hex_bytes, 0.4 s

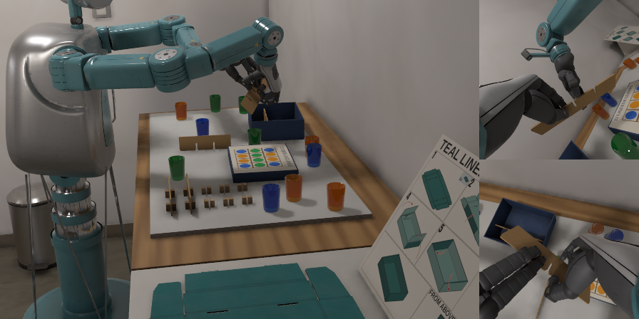R 26 440 1734, -61 66 44, 72 70 -4, 25, tips 17 19 107, 16 73 108, 6 45 64. L 30 414 1774, 61 74 -28, -63 67 38, 0, tips 15 -38 125, 21 -53 126, 4 -53 125. Base. Camera 613, -1 34 94, 100 3 0

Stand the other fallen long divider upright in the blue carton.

800800800800800800C618008008007F4815802800800800800800800800800800FFF8057A77E180183B7ED7FF82C7EB800800800
